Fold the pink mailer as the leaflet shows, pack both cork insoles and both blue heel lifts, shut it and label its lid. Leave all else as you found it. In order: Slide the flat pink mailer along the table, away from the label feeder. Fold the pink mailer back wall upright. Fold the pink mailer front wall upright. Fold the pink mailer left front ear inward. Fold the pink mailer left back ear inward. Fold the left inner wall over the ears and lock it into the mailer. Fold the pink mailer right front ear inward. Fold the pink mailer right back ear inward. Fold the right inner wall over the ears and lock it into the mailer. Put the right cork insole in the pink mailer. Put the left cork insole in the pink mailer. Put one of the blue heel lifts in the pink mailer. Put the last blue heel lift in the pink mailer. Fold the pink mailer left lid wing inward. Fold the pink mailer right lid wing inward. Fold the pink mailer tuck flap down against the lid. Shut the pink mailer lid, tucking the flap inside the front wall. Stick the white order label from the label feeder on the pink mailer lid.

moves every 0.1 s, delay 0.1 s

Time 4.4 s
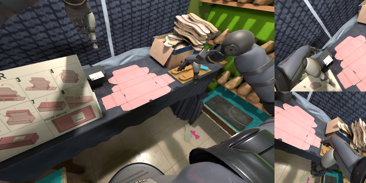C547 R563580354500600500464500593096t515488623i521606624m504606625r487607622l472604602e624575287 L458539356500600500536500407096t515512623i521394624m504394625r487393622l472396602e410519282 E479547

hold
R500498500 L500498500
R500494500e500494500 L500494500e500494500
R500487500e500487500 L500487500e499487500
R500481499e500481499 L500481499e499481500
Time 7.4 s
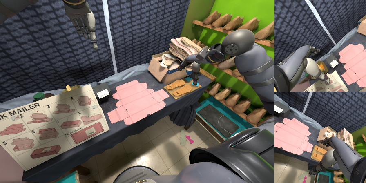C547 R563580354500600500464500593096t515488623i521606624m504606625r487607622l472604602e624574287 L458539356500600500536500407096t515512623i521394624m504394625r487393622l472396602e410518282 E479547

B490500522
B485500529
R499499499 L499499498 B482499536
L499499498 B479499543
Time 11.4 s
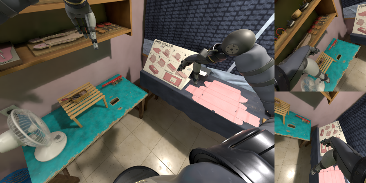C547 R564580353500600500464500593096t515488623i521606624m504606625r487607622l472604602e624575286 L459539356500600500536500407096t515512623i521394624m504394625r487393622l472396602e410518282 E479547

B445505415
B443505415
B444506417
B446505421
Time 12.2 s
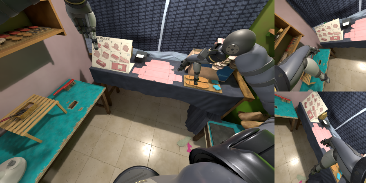C547 R564580353500600500464500593096t515488623i521606624m504606625r487607622l472604602e623575287 L459538356500600500536500407096t515512623i521394624m504394625r487393622l472396602e410518283 E479547

B478503473
L496502502 B487502487
R497500503 B497502496
L496501502 B508502495
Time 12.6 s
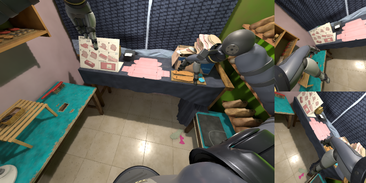C547 R563579354500600500464500593096t515488623i521606624m504606625r487607622l472604602e623575288 L458538356500600500536500407096t515512623i521394624m504394625r487393622l472396602e410518283 E479547

B518502486
B527501474
B536500463
R502501501 L503501502 B544500456
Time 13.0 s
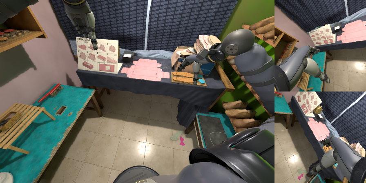C547 R564579354501600500464500593096t515488623i521606624m504606625r487607622l472604602e624574287 L458538356500600500536500407096t515512623i521394624m504394625r487393622l472396602e410518280 E479547

B551499452
B558498446
B563497442
B567496440
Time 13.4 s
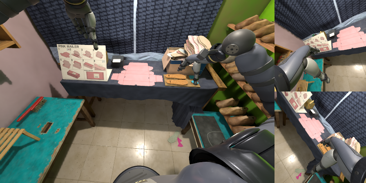C547 R564579354500600500464500593096t515488623i521606624m504606625r487607622l472604602e624575287 L458539356500600500536500407096t515512623i521394624m504394625r487393622l472396602e411518283 E479547

B569496439
B570495439
B569495441
R501500499 B566495444
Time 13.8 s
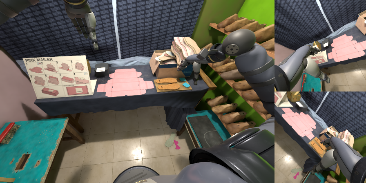C547 R564580353500600500464500593096t515488623i521606624m504606625r487607622l472604602e624574287 L459539356500600500536500407096t515512623i521394624m504394625r487393622l472396602e411518282 E479547

R501500499 B563496449
B558496454
B552496460
B544497467
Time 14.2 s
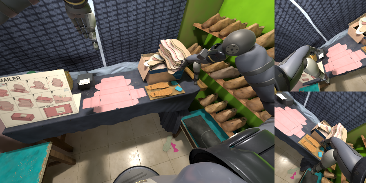C547 R564580353500600500464500593096t515488623i521606624m504606625r487607622l472604602e624575286 L458539356500600500536500407096t515512623i521394624m504394625r487393622l472396602e411518282 E479547

R500499498 B535498475
L500498497 B526498483
R499498498 L499498496 B516498489
B507498497
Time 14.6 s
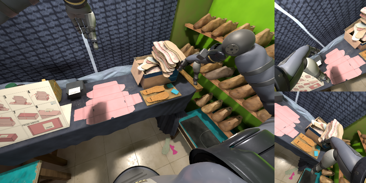C547 R563580353500600500464500593096t515488623i521606624m504606625r487607622l472604602e624574286 L458539356500600500536500407096t515512623i521394624m504394625r487393622l472396602e410518282 E479547

hold
hold
hold
hold
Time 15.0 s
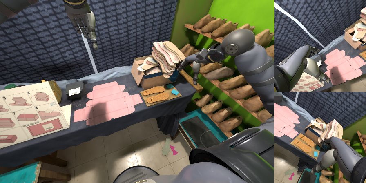C547 R563579354500600500464500593096t515488623i521606624m504606625r487607622l472604602e624574288 L458538356500600500536500407096t515512623i521394624m504394625r487393622l472396602e410518283 E479547

hold
hold
hold
B500500500 E502500
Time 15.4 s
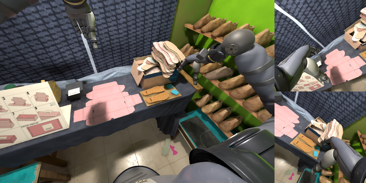C547 R563580354500600500464500593096t515488623i521606624m504606625r487607622l472604602e624574287 L458539356500600500536500407096t515512623i521394624m504394625r487393622l472396602e410518282 E479547

E515504
E535509
E548512
E541510
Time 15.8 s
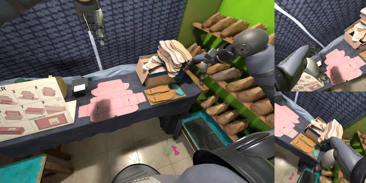C548 R576579346500600500474500597096t515488623i521606624m504606625r487607622l472604602e629574274 L472538360500600500525500403096t515512623i521394624m504394625r487393622l472396602e416518292 E485549

hold
hold
hold
hold
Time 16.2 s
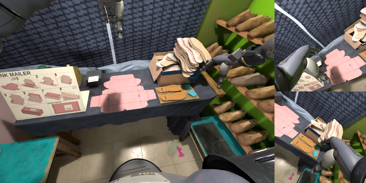C550 R586579340500600500483500598096t515488623i521606624m504606625r487607622l472604602e632573263 L483538363500600500517500401096t515512623i521394624m504394625r487393622l472396602e422518300 E490550

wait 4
R499501501
R497504501499501501500e499503502
R495506502499501502500e497506504
R492508504498501503500e497509505
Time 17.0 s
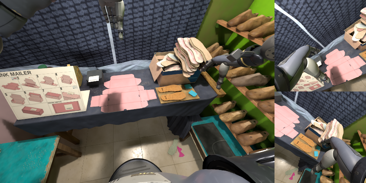C550 R585580340499600499483501599096t515488623i521606624m504606625r487607622l472604602e632574264 L483538363500600500517500401096t515512623i521394624m504394625r487393622l472396602e422518300 E490550

R490510505498501504500e495509507
R487512505498501504500e494510509
R484514506497501505500e493511511
R480515507497501505500e491512514
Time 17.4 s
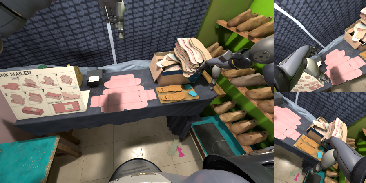C550 R579585342493600495485504599096t515488623i521606624m504606625r487607622l472604602e630578267 L483538363500600500517500401096t515512623i521394624m504394625r487393622l472396602e422518300 E490550

R477515508497500505500e490512516
R472515509497500504500e489512518
R468514509497499504500e487510521
R465513508497498504500e486509523
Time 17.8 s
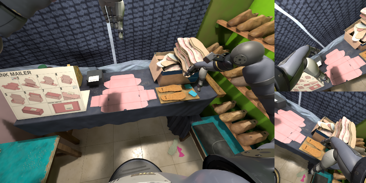C550 R567592346487599490484507598096t515488623i521606624m504606625r487607622l472604602e625583275 L483538363500600500517500401096t515512623i521394624m504394625r487393622l472396602e422518300 E490550

R462513507497498503500e485508525
R460511507498498502500e483505527
R458509507498497501500e482502528
R457508505498496500500e482498528
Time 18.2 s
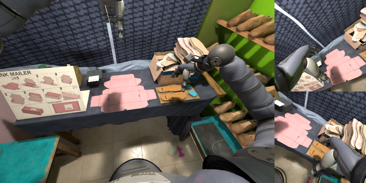C550 R550597349484598486480511597096t515488623i521606624m504606625r487607622l472604602e618585287 L483538363500600500517500401096t515512623i521394624m504394625r487393622l472396602e422517300 E490550

R458507503499496498500e482495528
R459506502501496497500e482493528
R461505501501495496500e481490528
R464504500502496495500e482487526
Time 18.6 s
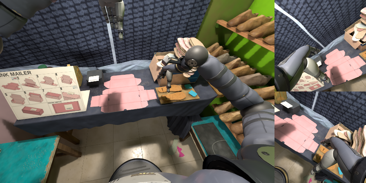C550 R535599350489598485475512596096t515488623i521606624m504606625r487607622l472604602e612583296 L483538363500600500517500401096t515512623i521394624m504394625r487393622l472396602e422517300 E490550

R467503499502496495500e482485524
R471503499503496494500e483484522
R476503499504497494500e484483520
R480503500504498494500e486483517
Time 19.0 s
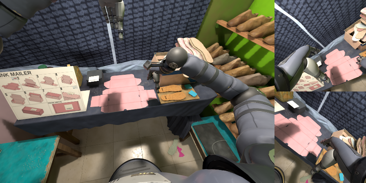C550 R521601350500599488470511595096t515488623i521606624m504606625r487607622l472604602e602575309 L483538363500600500517500401096t515512623i521394624m504394625r487393622l472396602e422518300 E490550

R483502500504498494500e487483515
R487502500504498494500e488483513
R490502500503498495500e491485510
R492501501503499496500e492487508
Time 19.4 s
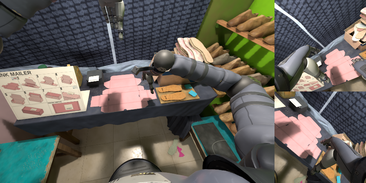C550 R515602351509599494469509595096t515488623i521606624m504606625r487607622l472604602e597568315 L483538363500600500517500401096t515512623i521394624m504394625r487393622l472396602e422518300 E490550

R494501501503499497500e493490506
R496501501502499497500e494493505
Re496495503
hold
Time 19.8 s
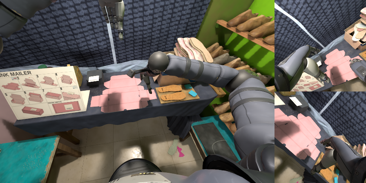C550 R513602351513599497468507594096t515488623i521606624m504606625r487607622l472604602e595565317 L483538363500600500517500401096t515512623i521394624m504394625r487393622l472396602e422518300 E490550

hold
R500502504t500506501i500494501m500493500r500493500l500495503 L497505499t500494501i500506501m500507500r500507500l500505503
R501506511t500512501i500488501m500488500r500488500l500491505 L493512499500501500500t500489501i500512501m500512500r500512500l500509505
R501512519t500511501i500487501m500488500r500488500 L486522500499502501500t500489501i500513501m500512500r500512500
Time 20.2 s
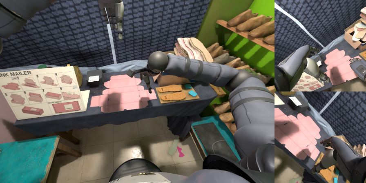C550 R513603354513599497468507594091t515494624i521599626m504600625r488600622l472600605e594565318 L482540362500600500517500401091t515507624i521401625m504400625r488399622l472400605e419519300 E490550

R501516525t500513500i500488500m500488500r500488500l501490504 L480531500499503501500t500487500i500512500m500512500r500512500l501510504
R502520529501500500500t500511500i500490500m500488500r500489500l501490503 L475539500499504501500t500488500i500510500m500511500r500511500l501510503
R503522530t500511500i500495500m500497500r500494500l501495502 L471546499498504502500t500489501i500505500m500503500r500506500l500506502
R504523527t500503500m500498500l500496501 L468552498498504502500t500497500m500502500l500504501e467527491
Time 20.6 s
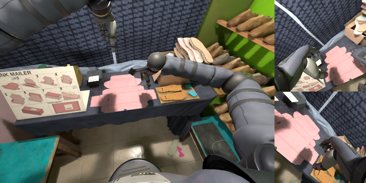C550 R515612365513599497468507594063t515508624i521586626m504587625r488587622l473589609e593569317 L472556362498600498511499401063t515492625i521414626m504413625r488413622l473412609e408529299 E490550

R505522523t500509500i500496500m500497500r500498500 L466557498499505502500t500492500i500504500m500502500r500502500e465528487
R505523518500501500500t501521498i500489499m500492499 L464559498499505502500t501479497i500511499m500507499
R505524514t500503500i500499500m500499500 L464561498498505502500t500498500i500502500m500501500
R506525513500501499500t500493500m500501500 L465562498498504503500t500507500i500498500m500501500
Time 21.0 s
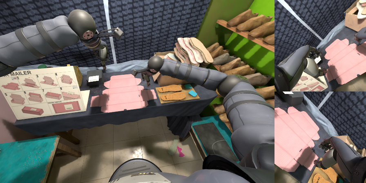C550 R517622374513599497469507595043t516523624i521579625m504582625r488585622l473587609e592573317 L457581362494600496504497400044t516478624i521421625m504417625r488415622l473413609e394542293 E490550

R507527512500502498500m500502500e497507499 L467561498498504503500e478528483
R507528511499502498500e495506500 L470557498498504502500e481524484
R507527509 L472553498499503502500i500499500e485523485
R506525508499501499500 L476548498499502502500e489520488
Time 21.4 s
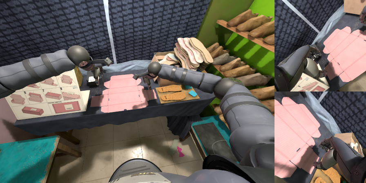C550 R519632378515599495471509595060t515510624i521584626m504584625r488585622l473587609e590575317 L445604361491599494499494400059t515490624i521416625m504416625r488415622l473413609e387551287 E490550

R506523507500501499500 L481543498499501502500
R505522506 L485536500
R505519506 L489531503499500501500
R504515504 L490529506498499501500
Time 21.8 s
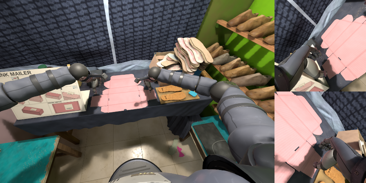C550 R522642381516599494472510595060t515509624i521584626m504584625r488585622l473587609e588579316 L437621361488599493498493400060t515491624i521416625m504416625r488415622l473413609e384559283 E490550

R503511503 L491528507498499501500
R501506501 L491526509499499501500
R500502500 L491524509499498501500e507508505
L492521509e507505506
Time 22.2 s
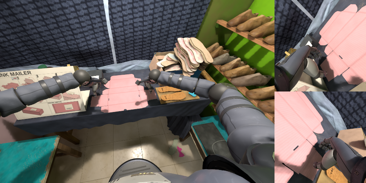C550 R523646382516599495472510595060t515509624i521584626m504584625r488585622l473587609e588581316 L432635364487599490500490401060t515491624i521416625m504416625r488415622l473413609e387566285 E490550

L494520507500499501500e506508504
L493520505e504510501
L494519504e504509501
L495516503
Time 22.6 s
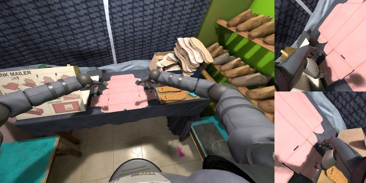C550 R523646382516599495472510595060t515509624i521584626m504584625r488585622l473587609e588581316 L429643367486598489501489401060t515491624i521416625m504416625r488415622l473413609e389569286 E490550

L497511502
L498505501
hold
hold
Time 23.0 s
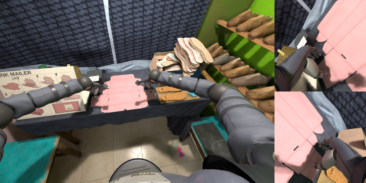C550 R523646382516599495472510595060t515509624i521584626m504584625r488585622l473587609e588581316 L428646368486598490501490401060t515491624i521416625m504416625r488415622l473413609e390571286 E490550

L500500500
R500501500 L500501500
R500502500 L500502500
R500503500 L500503500
R500504499 L500504499
R500506499 L500505499
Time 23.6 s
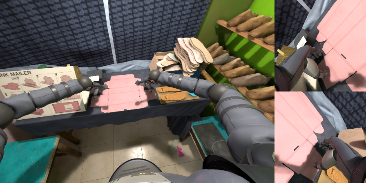C550 R523647382516599495472510595060t515509624i521584626m504584625r488585622l473587609e587582316 L428647368486598489501490401060t515491624i521416625m504416625r488415622l473413609e390571286 E490550

R500506499 L500506500
R500506500 L500506500
R500505500 L500506500
R500505500 L500505499
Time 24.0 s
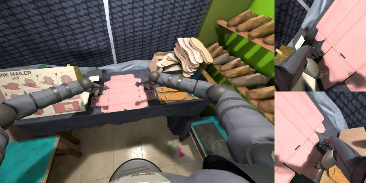C550 R523649382516599495472510595060t515509624i521584626m504584625r488585622l473587609e587583315 L428650367486598489501490401060t515491624i521416625m504416625r488415622l473413609e390572286 E490550

R500506500 L500505499
R500500500 L500500500
hold
hold
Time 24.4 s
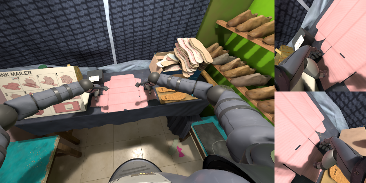C550 R523650382516599495472509595060t515509624i521584626m504584625r488585622l473587609e587583316 L428650368486599490501490400060t515491624i521415625m504416625r488415622l473413609e390573287 E490550

hold
L500500499
hold
R500500499 L500500499
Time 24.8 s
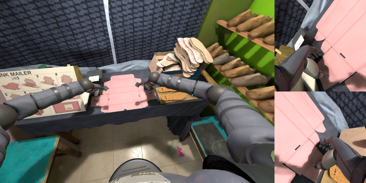C550 R523650382516599495472510595060t515509624i521584626m504584625r488585622l473587609e587583315 L428650368486598490501490401060t515491624i521416625m504416625r488415622l473413609e390573286 E490550

R500500496 L500500496
R501500493 L501500493
R501501491 L501500491
R501501490 L501500491
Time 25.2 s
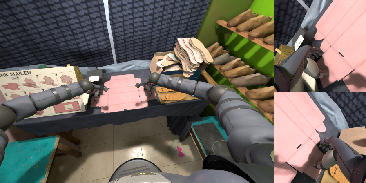C550 R523650380516599495472510595060t515509624i521585626m504584625r488585622l473587609e588583315 L428650365486598490501490401060t515491624i521416625m504416625r488415622l473413609e389573285 E490550

R501501490 L501500491
R501501489i500499500 L501500491
R501500486 L501500487
R502500482i500498499 L501500483500501500500
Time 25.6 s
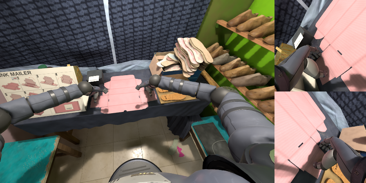C550 R523650376516599495472509595061t515509624i521586625m504584625r488585622l473587609e590584313 L429650362486598490501490401060t515491624i521415625m504416625r488415622l473413609e387573283 E490550

R502500478 L502500480
R502500476499501500500i501498500 L502501478
R502500476 L502501478i501501500
R503501478e509499495 L502501479e491497491
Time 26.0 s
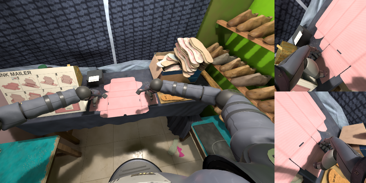C550 R524650365516599494473510596061t515509624i521585625m504584625r488585622l473587609e595585310 L429650352486599490500490400061t515491624i521415625m504416625r488415622l473413609e382573278 E490550

R502501481i500498500 L502501482499501500500i501502500
R502501484 L501501485
R501501488 L501501489i500502500
R500500492 L501500493i500502500
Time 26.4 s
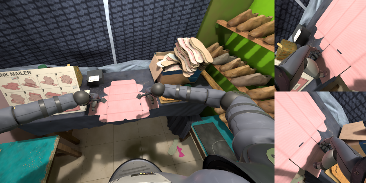C550 R525650358516599494473510596060t515509624i521584625m504584625r488585622l473587609e598585308 L430650345486599490500490400061t515491624i522415625m504416625r488415622l473413609e380572275 E490550

R500494498 L501494498
R499488502500501500500i500498501 L500488503i500502500
R498484505i500500501 L500484505i499500500
R498485505i500501500 L501485505i500499500
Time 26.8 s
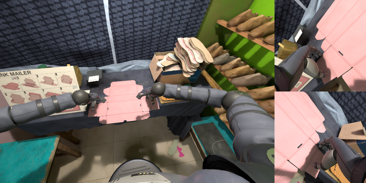C550 R524646358516599494474510596060t515509624i521583626m504584625r488585622l473587609e599583308 L430646346486598490500490401060t515491624i521417625m504416625r488415622l473413609e379571274 E490550

R499490503 L500490503i500499500
hold
L500500500
hold
Rt500501500r500498500l500498500 L501499500t500504500i500495500m500496500r500496500l500496499
R502501496501501505500t500506500i500497500m500499500 L504492501500501499500t500505500m500495500r500495500
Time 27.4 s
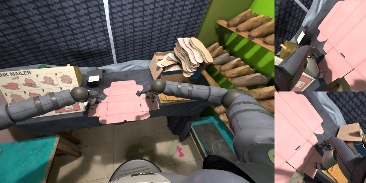C550 R524643359516599494474510596060t515509624i521584625m504584625r488585622l473587609e598582309 L430643346486598490500490401060t515491624i521416625m504416625r488415622l473413609e379570275 E490550

R504502492502503511500t500502500i500498500m500498500 L509482503500502499500l500496499
R506505487503505518500t500506500i500496500 L515469506500503498500
R507507484503505521500t500499500i500501500 L522459510500504498500e505482512
R507508485503504519500i500501500 L526453512500504497500e508478516
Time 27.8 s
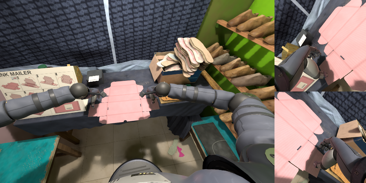C550 R525645356501600497477504597055t515513624i521582625m504583625r488583622l473585609e605584303 L434636348487599490497490401069t515495624i521411625m504411625r488410622l472409608e380567276 E490550

R505509489503503515500 L528450513500505497500
R502511494 L527454514499505497500
R500512497500500503500 L526459515499504497500
R500511500 L524466517500503497500
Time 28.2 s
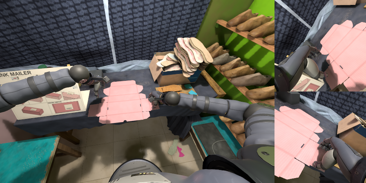C550 R526649351479598501481495598056t515512624i521582625m504583625r488583622l473585609e613586293 L447614354491599490489489401069t515496624i521411625m504411625r488410622l472408608e385557285 E490550

R500509500500500500500 L523470518500503498500
R501507499502501500500e499502499 L523473520500504498500e520486518
R501507499504500500500 L524474523499504498500
R501507498507500500500m500500501 L524476525499503498500
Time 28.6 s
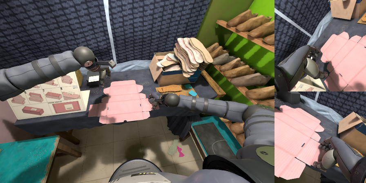C550 R526651352478598503481493598057t515511624i521582625m504582625r488583621l473585609e613586293 L457601362494599490483490402070t515496624i521411625m504411625r488410622l472408608e394552294 E490550

R501506497509500501500 L523478525500503498500
R501506497510500501500 L522480525500503498500
R501506497511501501500 L521483524500502498500
R501506497511501502500 L520489523500501498500
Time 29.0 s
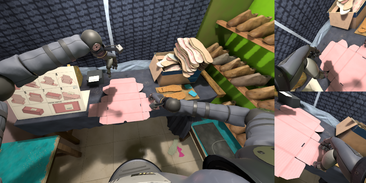C550 R526650351477596516481479596057t515511624i521582625m504582625r488583622l473585609e615590289 L467591372497599489478489403070t515496624i521411625m504411625r488410622l472408608e405548301 E490550

R501506498512500502500 L518494522
R501506498512500501500 L517500520
R501506498512500501500 L516507518
R500505499512500502500t499501500 L515514517
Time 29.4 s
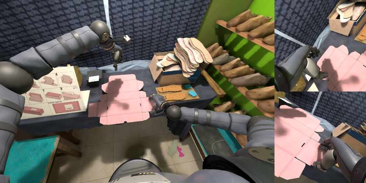C550 R526650350475591532481463591057t515511624i521582625m504582625r488583622l473585609e616594283 L475589381498599489478489403070t515496624i521411625m504411625r488410622l472408608e416548306 E490550

R500505499512501502500e499511489 L514519516
R500505499511501501500t499502501 L513524515
R500505500510500501500 L511526515e519508505
R500505501508500501500 L508526515
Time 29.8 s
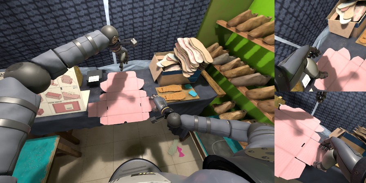C550 R526649349473585545483450585057t515511624i521582625m504582625r488583622l473585609e615596280 L481596386498599489478489403070t515496624i521411625m504411625r488410622l472408608e423551308 E490550

R501505501506500501500 L504525516
R500505502504500500500 L501528517
L498529519
L498527517
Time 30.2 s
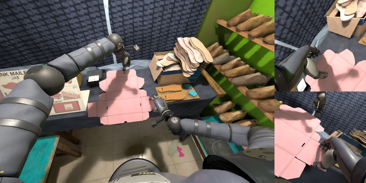C550 R526649349472581552483442580056t515512625i521582625m504583625r488583622l473585609e616598277 L483607393498599489478489403070t515496624i521411625m504411625r488410622l472408608e431555309 E490550

L498521514
Rt500501499 L499512508
R500505504 L500504504
hold
